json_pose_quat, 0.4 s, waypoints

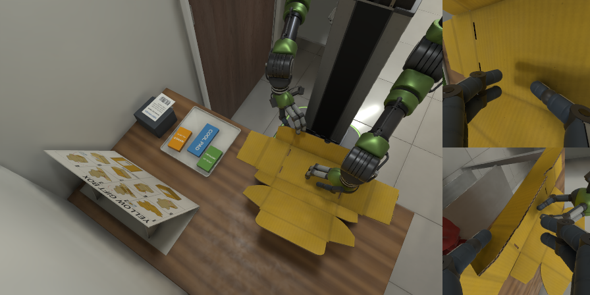R 381 -43 77, 39 68 -61, 26 56 79, 61, tips 0 -40 145, 12 38 146, -12 38 146. L 500 102 34, -2 -61 -79, 3 79 -61, 35, tips 0 27 145, 12 -26 146, -12 -26 146. Base. Camera 930 103 979, -34 -32 -88, -55 83 -9
{"right": {"position": [0.381, -0.043, 0.077], "rotation": [0.125, 0.207, 0.874, 0.421], "gripper": 0.061, "thumb": [0.000, -0.040, 0.145], "index": [0.012, 0.038, 0.146], "middle": [-0.012, 0.038, 0.146]}, "left": {"position": [0.500, 0.102, 0.034], "rotation": [0.002, -0.018, -0.947, 0.321], "gripper": 0.035, "thumb": [0.000, 0.027, 0.145], "index": [0.012, -0.026, 0.146], "middle": [-0.012, -0.026, 0.146]}, "base": [0.000, 0.000, 0.000]}

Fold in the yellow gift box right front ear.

{"right": {"position": [0.386, -0.054, 0.071], "rotation": [0.120, 0.186, 0.885, 0.410]}, "left": {"position": [0.496, 0.100, 0.025], "rotation": [0.004, -0.016, -0.945, 0.326], "gripper": 0.055, "thumb": [0.000, 0.047, 0.147], "index": [0.012, -0.026, 0.147], "middle": [-0.012, -0.026, 0.147]}}
